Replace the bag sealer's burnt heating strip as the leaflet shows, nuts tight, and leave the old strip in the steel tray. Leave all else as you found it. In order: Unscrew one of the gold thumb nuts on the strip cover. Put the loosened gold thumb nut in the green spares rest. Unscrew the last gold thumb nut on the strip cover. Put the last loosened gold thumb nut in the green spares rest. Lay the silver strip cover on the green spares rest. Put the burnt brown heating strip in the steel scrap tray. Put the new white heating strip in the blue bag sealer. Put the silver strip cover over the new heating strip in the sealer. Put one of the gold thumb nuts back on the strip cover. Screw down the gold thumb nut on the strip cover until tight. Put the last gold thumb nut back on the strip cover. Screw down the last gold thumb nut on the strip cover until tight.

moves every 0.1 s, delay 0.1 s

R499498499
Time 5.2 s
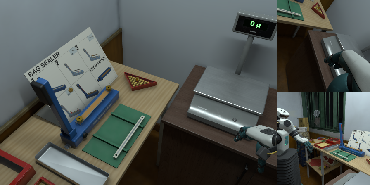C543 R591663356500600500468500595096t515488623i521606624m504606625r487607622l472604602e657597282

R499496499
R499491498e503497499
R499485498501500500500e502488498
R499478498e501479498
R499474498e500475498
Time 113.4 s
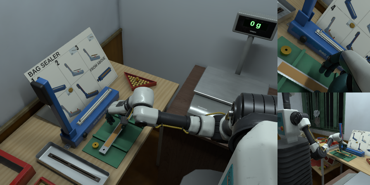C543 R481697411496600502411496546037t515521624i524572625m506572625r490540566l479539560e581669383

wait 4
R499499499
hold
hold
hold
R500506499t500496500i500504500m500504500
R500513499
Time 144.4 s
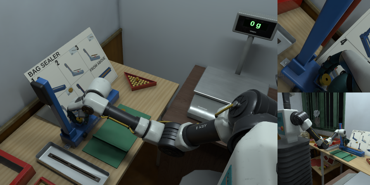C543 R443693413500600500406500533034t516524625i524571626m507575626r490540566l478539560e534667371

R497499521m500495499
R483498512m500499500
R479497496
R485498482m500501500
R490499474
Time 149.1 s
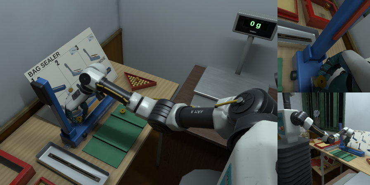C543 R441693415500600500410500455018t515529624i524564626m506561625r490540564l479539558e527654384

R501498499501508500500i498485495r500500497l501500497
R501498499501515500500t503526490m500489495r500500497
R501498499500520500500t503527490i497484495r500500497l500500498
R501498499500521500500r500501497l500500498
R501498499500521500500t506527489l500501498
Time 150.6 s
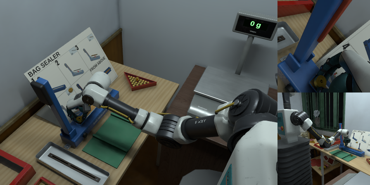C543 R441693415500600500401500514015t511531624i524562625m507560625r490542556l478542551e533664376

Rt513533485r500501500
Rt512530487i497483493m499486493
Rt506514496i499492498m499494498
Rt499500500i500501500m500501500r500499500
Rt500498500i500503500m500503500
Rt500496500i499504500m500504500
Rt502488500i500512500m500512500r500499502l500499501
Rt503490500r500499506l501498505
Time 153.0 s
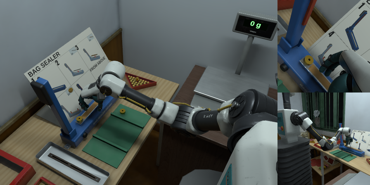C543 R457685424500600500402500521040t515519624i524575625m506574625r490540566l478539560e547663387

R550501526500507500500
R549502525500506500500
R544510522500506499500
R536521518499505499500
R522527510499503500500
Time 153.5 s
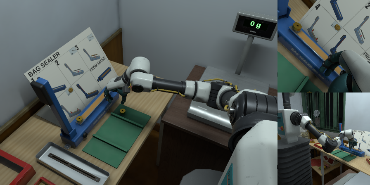C543 R482691438500600500405500532040t515519624i524575625m506574625r490540566l478539560e582647407

R510525505
R502516500
hold
hold
hold
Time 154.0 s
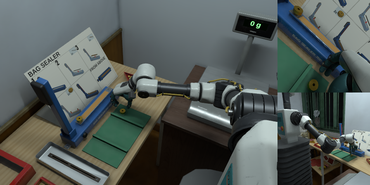C543 R484698439500600500406500533040t515519624i524575625m506574625r490540566l478539560e584648405

hold
R500499499
hold
R499499500
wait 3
R500505498i500501500
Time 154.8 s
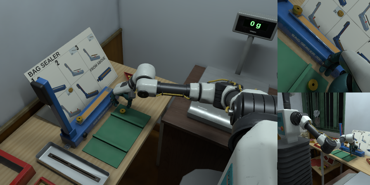C543 R484698440500600500406500533040t515519624i524575625m506574625r490540566l478539560e583649405

R500512498t501507499i499498500m500497499r500500499l501500499
R500516498t500501500i500498500m500498500r500500501l501500500
R500515499t501508499i500496500m500496499r500500499l500500499
R500514499t500498501i500501501m500501501r500500501l500500501
R500512499i500500501m500501501
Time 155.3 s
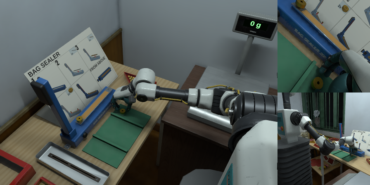C543 R484705440500600500406500533032t515525623i524572625m506571624r490540565l479539559e582653402

R500507499
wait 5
R500498499
hold
hold
R500498499t500506500i500494500m500494500
hold
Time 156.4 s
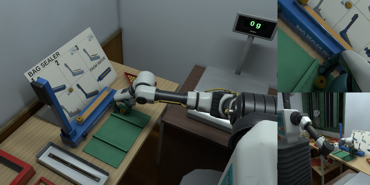C543 R484707440500600500406500533036t515521625i524572626m506573626r490540566l479539560e581655400

Rt500505500i500493500m500494500
Rt500505500i500493500m500494500
Rt500505500i500493500m500494500
Rt500500499i500498500m500494500
Ri500499499m500494500
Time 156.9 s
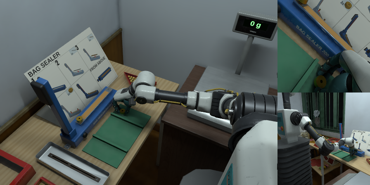C543 R484707440500600500406500533020t515528625i524563627m506562626r490540566l479539560e581655400

Rt501509498i499493498m500497498r500500499l500500499
Rt501517496i499491497m500497497r500500497l500500497
Ri499492498
Rm499496498r500500497l501500497
R500497499i498491498m499495498r500500497
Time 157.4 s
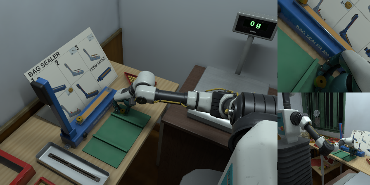C543 R484707440500600500406500533018t514529624i525562626m507561625r490540564l479539557e581655400

R500490499r500500497l501501498
R500481500t503514497i498490497r500500497l500500498
R498469503500499500500
R496462510500497500500r500501497l500500498
R492462522500494500500t502515496m500495498l500501498
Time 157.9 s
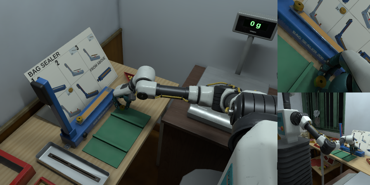C543 R484699441500600500405500533018t515529625i524562626m506561625r490540560l479540554e582651403

R487467533500491500500r500501498l500501498
R481474540500490500500t502516496
R476481540501491500500t503518495i498489497m500494498r499501499l500501499
R471489533500494500500t503519494i498488496m500493497l500501499
R468495524500496500500r500501499
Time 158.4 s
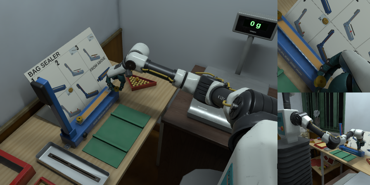C543 R476687458500600500402500519018t515529625i524562626m506561625r490541557l478541552e567646408

R474503513r500501499
R485508505
R496507501
hold
hold
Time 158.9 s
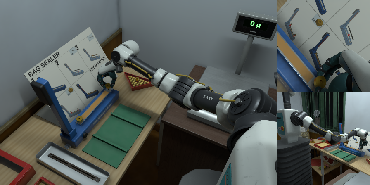C543 R466689464500600500401500516017t515529624i525562626m506561625r490542556l478542551e546645404

hold
R500499498501500500500
hold
R501498498
hold
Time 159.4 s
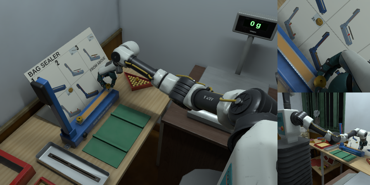C543 R466689464500600501401500516017t515529624i525562626m506561625r490542556l478542551e546645404

R502499499
R502502499
R502504499
R502504498
R501504498500504500500
R501503498500511500500
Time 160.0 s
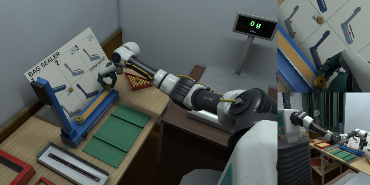C543 R467690464500600501401500517017t515529624i525562626m506561625r490542556l478542551e546645403

R501503498499517500500
R501503498499520500500t505519494m500494498r500501500
R501503498500516500500
R501503498500509499500
R501502498500503499500
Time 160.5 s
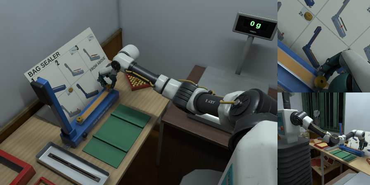C543 R467691464499600500408499540017t514529624i525562626m507561625r490543556l478542551e549649401

hold
hold
hold
hold
Rt501510498i498493498m500497499
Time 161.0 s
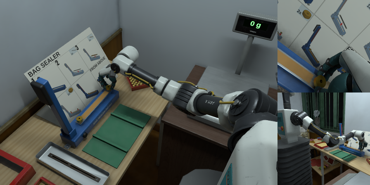C543 R467692464500600500409500542019t516528625i525563626m507561625r490543556l478542551e549650401

R501499499t500499500i500499500m500499500
Rt500498500i500502500m500502500
R501499499t500496500i500504500m500504500
Rt500493500i500510499m500510500r500499502l500499501
Rt500495500i499508499m500508500r500500504l500499503
Rt500499500i499504500r500499504l500499503
Ri499499500r500499503l501499505
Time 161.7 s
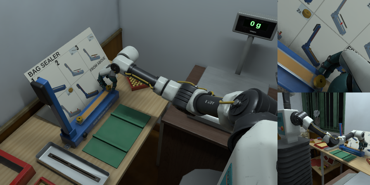C543 R467692464500600500409500542035t515521625i524572625m507570625r490543559l478541553e548650401

Rr500497504
Rr500498504l500500503
Rl500500502
Rr500500502
R500497505r500500502
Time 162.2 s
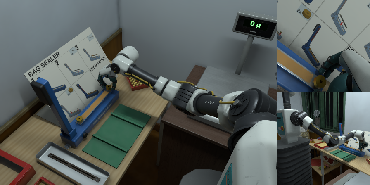C543 R467692464500600500409500542033t516523625i524571626m507571625r490540564l478540558e548650401

R499497516l501500501
R495498513
R492498497l500499501
R489499480
R490497474t501501500
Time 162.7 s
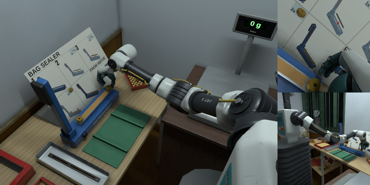C543 R465692467500600500409500542034t512522625i524571626m507571625r490540566l479539560e543647401

R496498474t506504500
R510498477t507508499
R520498491
R520498507t500501500
R516498519t499499500
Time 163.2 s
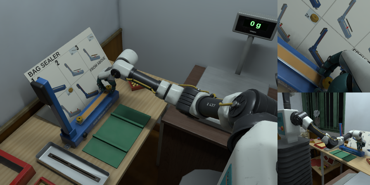C543 R468692459500600500409499542033t516525624i524571626m508574626r490540566l478539560e553652401

R514499524m499496499
R506499522m498494499
R492498519i499495499
R481497506m500499500
R480497490m501501500
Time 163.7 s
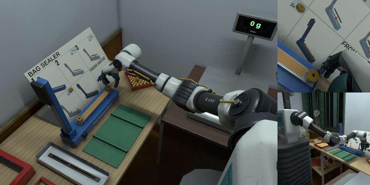C543 R467692469500600500409500542031t515524624i524570625m506569625r490540566l478539560e544647402

R486498478
R489498474m500501500
R496498474i500501500
R509498478t508506500
R520498490t505505500
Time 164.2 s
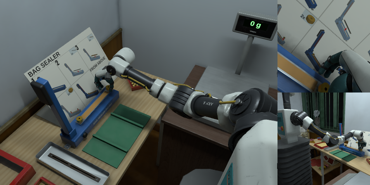C543 R463692460500600500409500542034t514521624i524570625m506570625r490540566l478539560e545651399

R520499506t501501500
R515498519t499500500
R515498525m499495499
R506498522i500499500
R492498519
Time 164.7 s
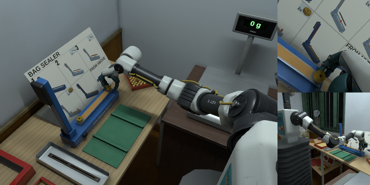C543 R470692465500600500409500542034t516524624i525575626m506571625r490540566l478539560e553650402

R480498506i499496500m501500500
R480498489i500499500m500501500
R486498478
R489498474
R496498474t506503500
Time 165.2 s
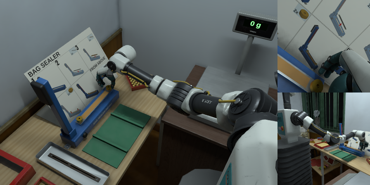C543 R464692465501600500409500542036t509519624i524570625m506570625r490540566l478539560e544649400

R510498478t508507500
R520498491
R520498507t500501500
R516498519
R515498525m500496499
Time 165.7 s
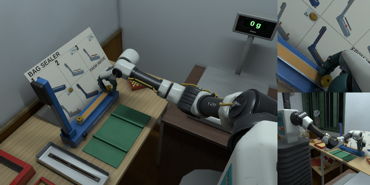C543 R468692460500600500409499542034t516524624i524570625m507575626r490540566l478539560e553652400

R506498523m500494499
R491498519m500498500
R481498506i499496499
R480498489i500499500
R486498478
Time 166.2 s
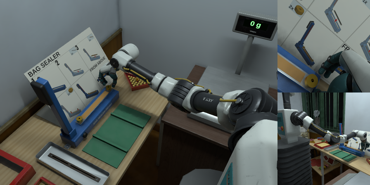C543 R466692469500600500409500542031t516524624i524570625m506570625r490540566l478539560e544647402

R489498474i500501500
R496498474
R509498478t508507500
R520498490
R521498507t500501500
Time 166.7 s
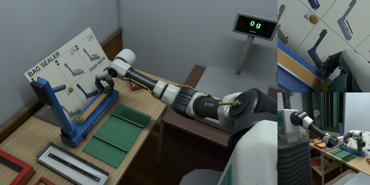C543 R465692458500600501409500542032t516523625i524570625m506570625r490540566l478539560e548653399

R516498519
R514499524
R505499522t499499500m499494498
R492498519i499495500m500498499
R481497506i499496500
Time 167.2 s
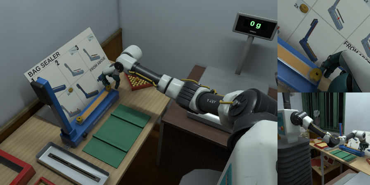C543 R470692468500600500409500542032t515524624i524572625m506569625r490540566l478539560e552649403

R480497489i500499500m500501501
R486498478
R490498475m500501500
R497498475t506503500
R509498478t508507500
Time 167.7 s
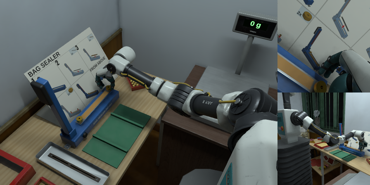C543 R463692462500600500409500542038t510518625i524570625m506570625r490540566l478539560e544650399

R520498490
R520498506t500501500
R515498519
R514499525m499495499
R506499523m499494499
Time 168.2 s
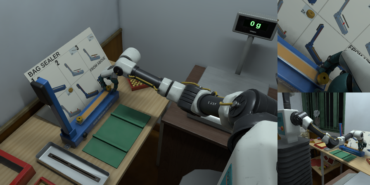C543 R469692463500600500409500542034t515524625i525573626m507574626r490540566l478539560e553651401

R492498519
R481497506i499496499m501500500
R480497489i500499500m500501500
R485498478
R489498474i500501500
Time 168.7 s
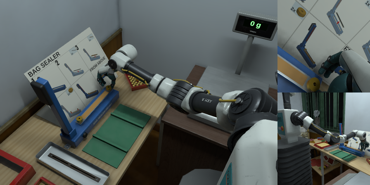C543 R465692467500600500409500542033t512522625i524570625m506570625r490540566l478539560e543647401

R496498475t506503500
R510498479t508507499
R520498491t504505499
R521498506t500501500
R515498518
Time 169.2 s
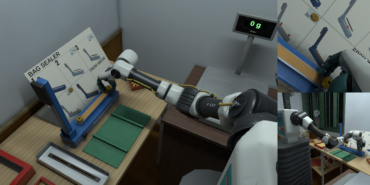C543 R467692459500600501409500542033t516524624i524571625m506573626r490540566l478539560e552653400

R514499524t499499500m500495499
R506498516m500494499
R493498501i499495500
R486497491i499494500m499500500
R489498491m500501500
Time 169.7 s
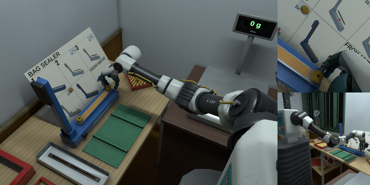C543 R468693465500600500409500542032t515523624i524571626m506570625r490540566l478539560e551650402

R497497496i500500499
Ri500501500
hold
hold
R501498499
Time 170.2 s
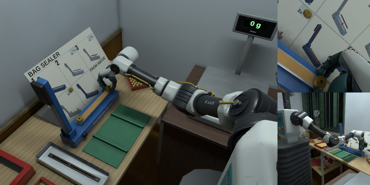C543 R467692464500600500409500542032t515523624i524570626m506570625r490540566l478539560e548650401

R500498505
R499498517
R496498514
R492498498
R490499481
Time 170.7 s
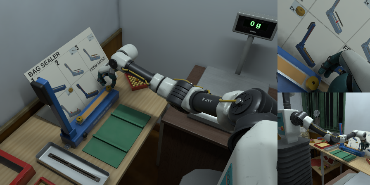C543 R465692468500600500409500542032t515523624i524570626m506571625r490540566l478539560e543647401

R490498474
R496498473
R509497477t508507500
R520498491
R521499507t501501500
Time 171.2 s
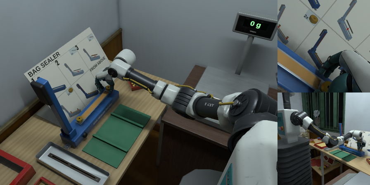C543 R465692458500600501409500542032t516523624i524570626m506571625r490540566l478539560e548653399

R516498518t499500500
R514499524t499499500m499496499
R505499522m499494499
R492498519m500498500
R481497506i499497499
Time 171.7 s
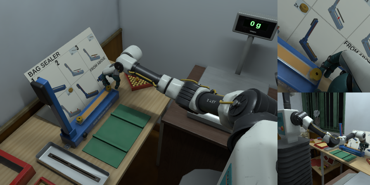C543 R470693468500600500409500542032t516523624i524571626m506570625r490540566l478539560e551649403

R481497489m500501500
R486498478
R489498474i500501500
R496498474
R509498478t507507500
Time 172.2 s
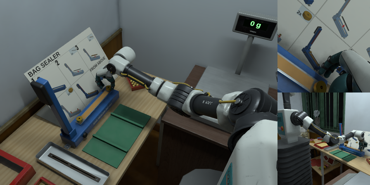C543 R463693462500600500409500542038t511517624i523570625m506571625r490540566l478539560e544650399

R520498491
R520498506t500501500
R516498518
R515499524m499495499
R506499523i500499500m499494499
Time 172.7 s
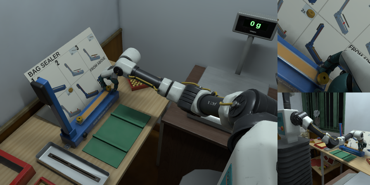C543 R469692463500600500409500542035t515524624i524573626m507573626r490540566l478539560e553652401

R491498519i499495500
R480497506i500496500m501500500
R480497489i500499500m500501500
R486498478m500501500
R489498474
